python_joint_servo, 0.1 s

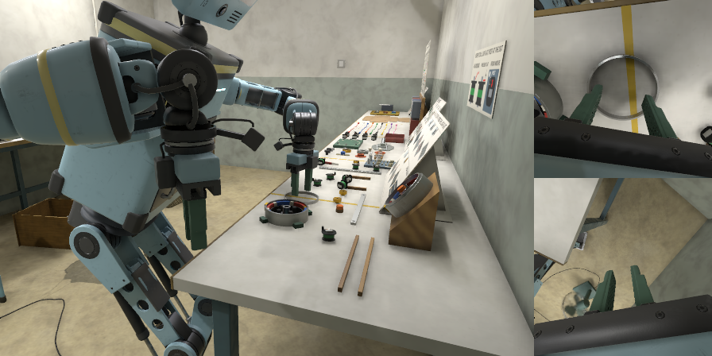R joints 127 109 -92 136 93 -98 -6, 267 -463 169, 1 0 -100, 54 -84 0, 24. L joints 100 49 -93 127 -107 84 48, 376 187 32, -1 0 -100, 52 85 -1, 59. Torso joints 415. Base. Camera 433 -896 385, -15 95 -28, 99 15 0
right.servo_j([2.214, 1.908, -1.606, 2.375, 1.632, -1.709, -0.097])
right.gripper.move(0.024)
left.servo_j([1.749, 0.848, -1.629, 2.213, -1.862, 1.471, 0.838])
left.gripper.move(0.059)
torso.move(0.415)
base.move(0.000, 0.000, 0.000)

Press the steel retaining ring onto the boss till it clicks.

right.servo_j([2.212, 1.908, -1.610, 2.375, 1.629, -1.706, -0.098])
left.servo_j([1.721, 0.846, -1.654, 2.196, -1.907, 1.439, 0.835])
left.gripper.move(0.072)
torso.move(0.416)
base.move(0.000, 0.000, 0.001)
